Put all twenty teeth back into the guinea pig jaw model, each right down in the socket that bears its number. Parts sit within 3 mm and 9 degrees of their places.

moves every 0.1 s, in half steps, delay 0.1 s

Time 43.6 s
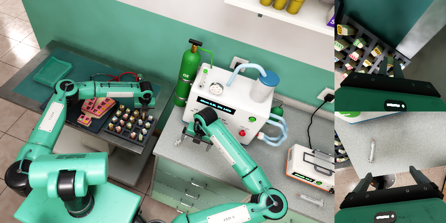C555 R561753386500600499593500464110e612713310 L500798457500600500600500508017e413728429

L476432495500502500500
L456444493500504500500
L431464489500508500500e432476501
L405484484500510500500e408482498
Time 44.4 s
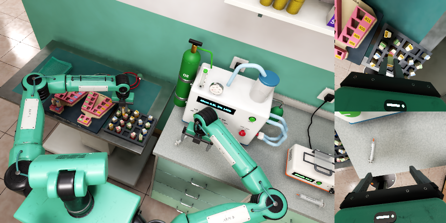C555 R560753386500600499593500464110e612713310 L465785451501600501600499495017e375721426

L372498478498514502500
L372498478498514502500
L380500479498512500500
L389500482500512500500
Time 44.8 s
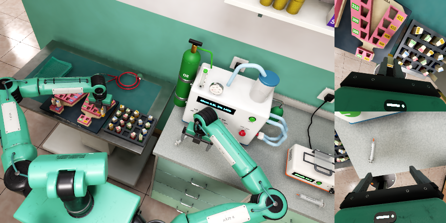C555 R560753386500600499593500464110e612713310 L441785447500600500599500486017e356721419

L411502484500510502500e434502457
L437508489500506502500
L465512492500504500500
L484514496
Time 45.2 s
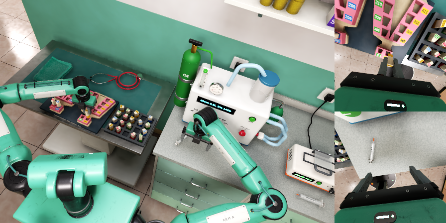C555 R560753386500600499593500464110e612713310 L424787444500600500598500479017e339722408

L494510497
L498508498
L500504498
hold
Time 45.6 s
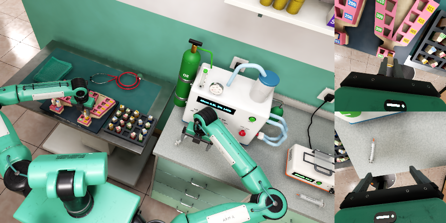C555 R560753386500600499593500464110e612713311 L422789444500600500598500479017e338723407

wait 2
L500500500500502502500
L502504500
L502508500
L500508500
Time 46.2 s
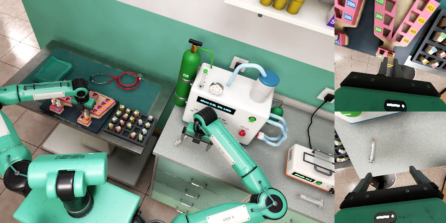C555 R560753386500600499593500464110e612713310 L423790445499600500598500478017e338723408

L498508498
L498508498
L500508498
L500510498
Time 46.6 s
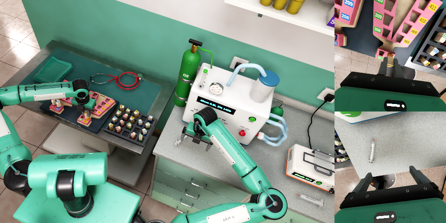C555 R560753386500600499593500464110e612713310 L423792445500600500598500478017e339724408

L500512498
L500512498
L500512498
L498512498
